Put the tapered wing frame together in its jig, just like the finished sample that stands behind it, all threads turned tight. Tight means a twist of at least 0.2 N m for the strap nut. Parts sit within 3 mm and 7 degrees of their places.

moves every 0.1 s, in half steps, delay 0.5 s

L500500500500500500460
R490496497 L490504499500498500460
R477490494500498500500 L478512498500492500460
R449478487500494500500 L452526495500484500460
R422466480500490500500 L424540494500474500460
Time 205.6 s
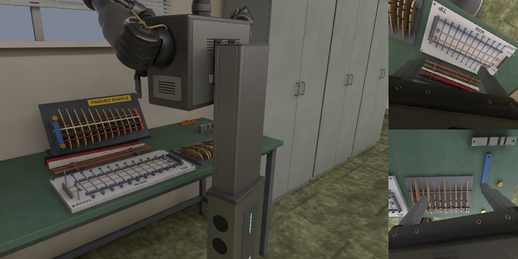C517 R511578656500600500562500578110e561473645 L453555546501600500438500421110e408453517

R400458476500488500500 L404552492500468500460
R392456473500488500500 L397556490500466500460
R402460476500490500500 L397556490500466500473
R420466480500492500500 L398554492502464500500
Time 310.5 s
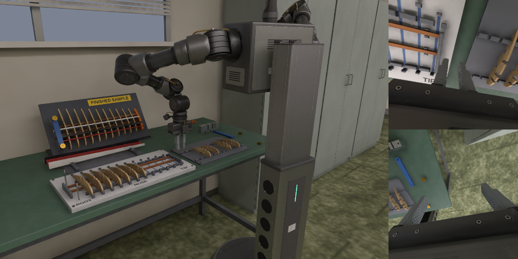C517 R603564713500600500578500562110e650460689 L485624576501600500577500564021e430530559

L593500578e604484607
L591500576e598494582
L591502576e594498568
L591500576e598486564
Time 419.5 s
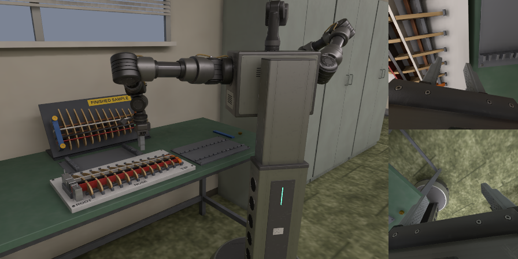C517 R663592693500600500596500526110e695487652 L437623576500600500468500595046e433526523

L567506597500528498500
L571506596500528500500e504524641
L575504592500528500500e516516644
L577504590502528500500e528504644
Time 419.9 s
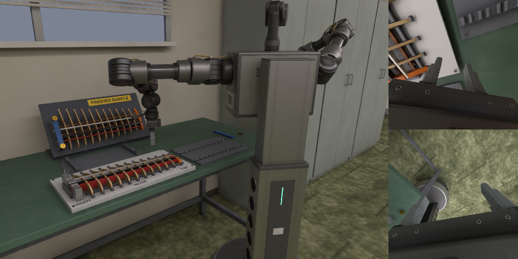C517 R663592693500600500596500526110e695487652 L448625596500600500486500599046e424531547

L579506588500526500500e536490642
L584506585500526500500e548476644
L586504583500528500500e562472641
L586504579500528500500e567476627
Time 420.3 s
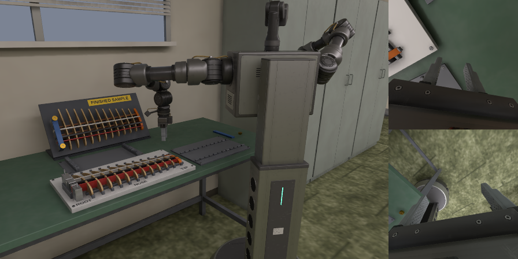C517 R663592693500600500596500526110e695487652 L461626616500600500506500600046e423538575

L589504577500528500500
L593506574500528498500
L595506570502526498500
L596506568502526500500
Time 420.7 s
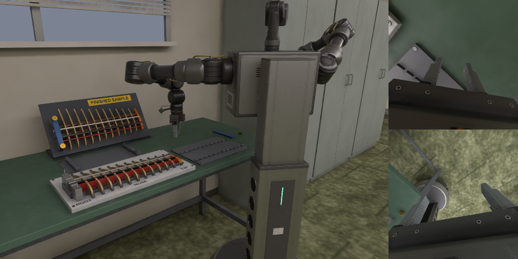C517 R663592693500600500596500526110e695487652 L477627634500600500524500597046e430536604

L598504566500526500500
L600504562500526500500e597504574
L603504559500526498500e598498566
L603506557502526498500
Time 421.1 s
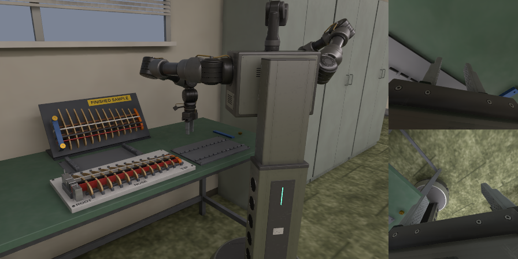C517 R663592693500600500596500526110e695487652 L495628649500600499543501590046e445534628

L603506555502526500500
L596502548502522500500
L583504539500520500500
L563504529500514500500
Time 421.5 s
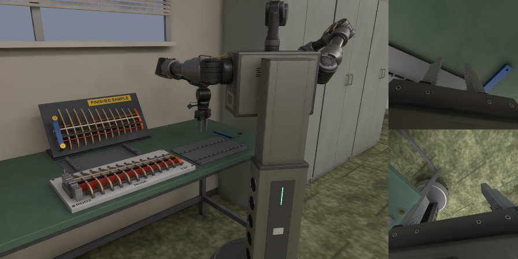C517 R663592693500600500596500526110e695487652 L515629663500600499558501581046e463535645

L542502518500510500500
L521500508
hold
hold
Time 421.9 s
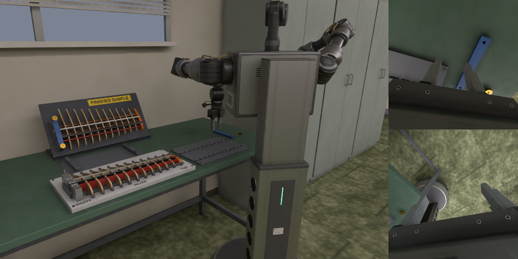C517 R663592693500600500596500526110e695487652 L535630673500600500572500570046e483536655

L500500500
hold
L500502500
L502512500
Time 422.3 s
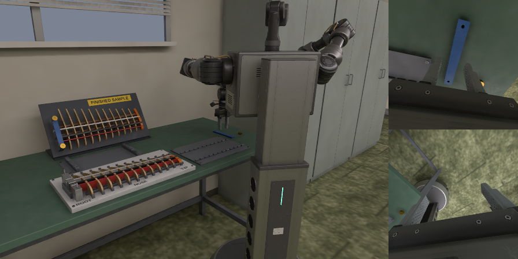C517 R663592693500600500596500526110e695487652 L545631678499600500577501564046e494537658

L502524498
L502536498
L502540498
L500536498
L500524500
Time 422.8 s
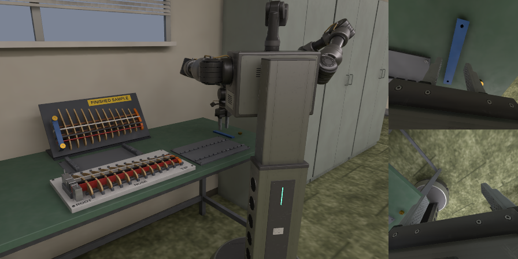C517 R663592693500600500596500526110e695487652 L545631678500600500577500564046e494537658

L500512500
hold
hold
L500500500500500498460
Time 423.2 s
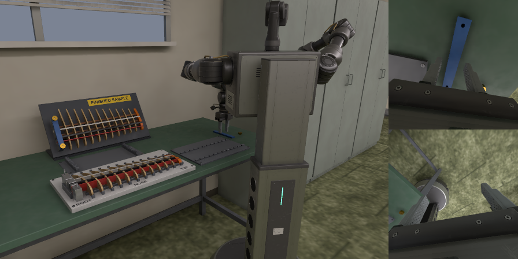C517 R663592693500600500596500526110e695487652 L545637677500600500577501564046e495541658

L500500500500500498460
L498500500500500500460
hold
L500498500
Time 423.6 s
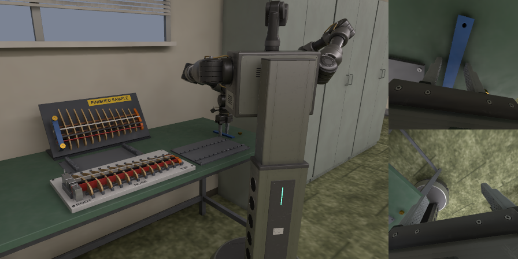C517 R663592693500600500596500526110e695487652 L545641677500600500577500564046e496544658

hold
L500500500500500500464
L500500500
hold
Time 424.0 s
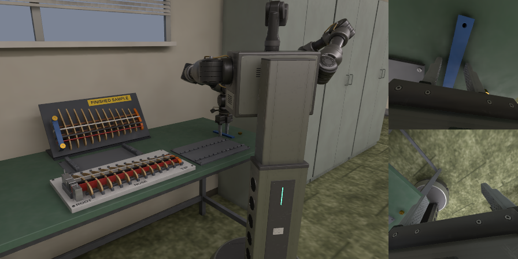C517 R663592693500600500596500526110e695487652 L545641677500600500577500564046e495544658

hold
hold
hold
L500486500
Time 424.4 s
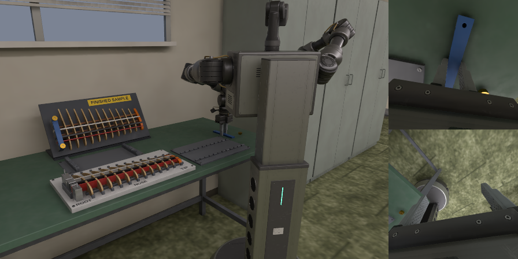C517 R663592693500600500596500526110e695487652 L545640677500600500577500564023e495544658

L498472498
L485454492
L468450483e461456492
L437460467
L410478453
L395492443
L395492441
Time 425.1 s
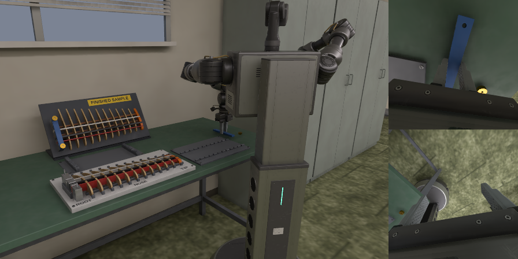C517 R663592693500600500596500526110e695487652 L545637677500600500577500564023e495542658

L398492437500502500500
L400492436
L402492436e407490430
L400492434e409486422
